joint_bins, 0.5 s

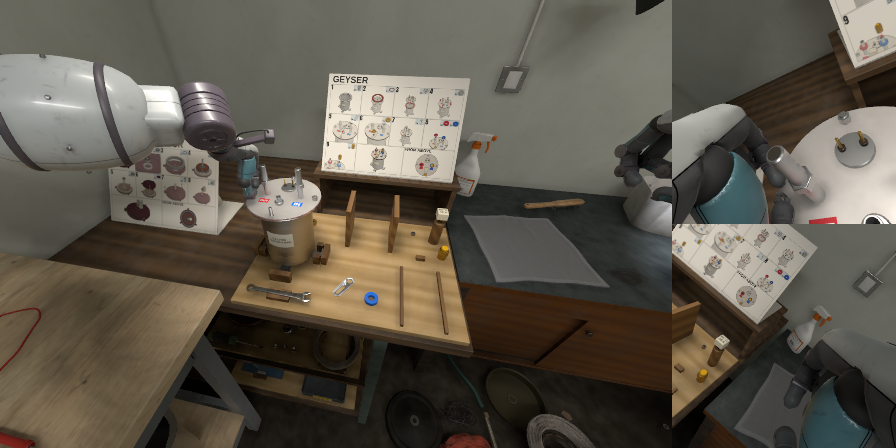R joints 143 80 -93 119 -94 73 -151, 637 -386 371, 0 1 -100, 98 19 0, 11, tips 24 36 133, 26 80 136, 9 54 93. L joints 144 62 -117 115 62 -70 78, 738 333 224, 0 0 -100, -94 -33 0, 7, tips 24 -38 133, 27 -76 136, 9 -55 89. Torso joints 420. Base. Head 11 40. Camera 226 16 582, 76 14 -64, 19 -98 0

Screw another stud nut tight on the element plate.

128 128 128 128 128 128 128 24 128 128 128 128 128 128 128 128 128 128 128 128 128 128 128 128 0 129 126 127 129 134 127 128 128 128 128 128 128 128 128 128
